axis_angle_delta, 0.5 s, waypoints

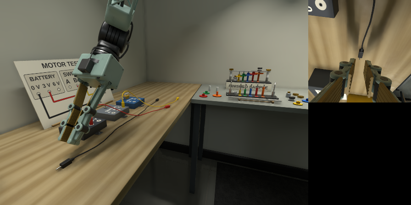R 892 -111 78, 5 63 -78, -100 5 -2, 22. Camera 534 167 283, 36 -89 -29, -93 -37 -2

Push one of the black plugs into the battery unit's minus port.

position: 0.1 1.4 -4.9; rotation: 0.96 0.11 -0.26 7.2
